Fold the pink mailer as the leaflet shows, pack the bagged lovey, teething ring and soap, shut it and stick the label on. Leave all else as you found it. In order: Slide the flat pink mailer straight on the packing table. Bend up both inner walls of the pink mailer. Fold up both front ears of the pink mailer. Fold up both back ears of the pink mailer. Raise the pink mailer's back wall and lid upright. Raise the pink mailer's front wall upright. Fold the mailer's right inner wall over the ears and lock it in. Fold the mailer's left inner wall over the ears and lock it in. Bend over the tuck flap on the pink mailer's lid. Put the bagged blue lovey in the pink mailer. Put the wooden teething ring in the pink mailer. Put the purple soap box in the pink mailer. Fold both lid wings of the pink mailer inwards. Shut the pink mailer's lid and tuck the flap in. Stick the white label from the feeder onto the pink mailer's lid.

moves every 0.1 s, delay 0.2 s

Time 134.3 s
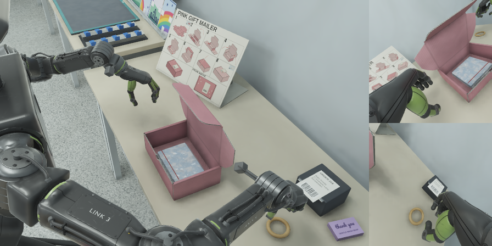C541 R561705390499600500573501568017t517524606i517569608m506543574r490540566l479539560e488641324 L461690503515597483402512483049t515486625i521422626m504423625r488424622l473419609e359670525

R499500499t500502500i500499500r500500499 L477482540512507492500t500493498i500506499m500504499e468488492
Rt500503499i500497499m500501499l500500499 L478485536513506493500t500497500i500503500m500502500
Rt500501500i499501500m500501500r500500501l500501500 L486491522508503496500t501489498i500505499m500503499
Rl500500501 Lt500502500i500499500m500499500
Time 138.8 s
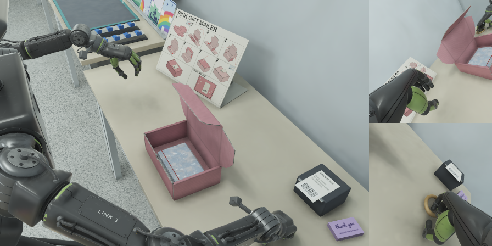C541 R561734389500600500573500568014t517527606i517567607m506544574r490540566l479539560e487654332 L448680528531595500405531500031t515476625i521431625m504430626r488430622l472428609e336659523

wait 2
Rt500505500i500495500
R499501499
hold
Ri500496500
Ri500496501
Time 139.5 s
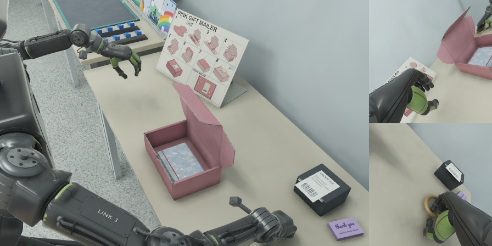C541 R561734389500600500573500568008t517530606i518563607m506544574r490540566l479539560e487655332 L448680528531595500405531500031t515476625i521431625m504430626r488430622l472428609e336659523

Rt500502501i500496501
Rt500503500i500496500
Rt501504500i501495500
Ri501495500
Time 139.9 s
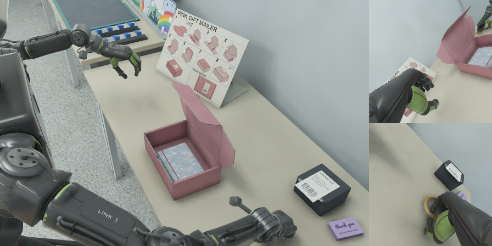C541 R561734389500600500573500568005t517532607i518560608m506544574r490540566l479539560e487655332 L448680528531595500405531500031t515476625i521431625m504430626r488430622l472428609e336659523

R499500499t500500499i500499499l500500499
Rt500502498i500498498m500500498r500500498l500500498
Rt500503498i500497498m500500497r500500497l501500497
Rt501504498i501496499m500500497r500500497
